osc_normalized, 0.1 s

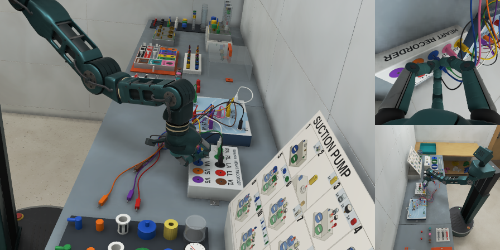R 536 -355 78, 53 40 -74, 56 49 67, 2, tips 0 -3 150, 12 7 151, -10 6 151. Base. Camera 242 -1289 705, 23 85 -48, 97 -22 9

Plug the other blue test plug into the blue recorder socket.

[0.000, -0.001, -0.005, 0.000, 0.000, 0.000, 0.90, 0.000, 0.000, 0.000, 0.000, 0.000, 0.000, 0.000, 0.000, 0.000, 0.000, 0.000, 0.000]
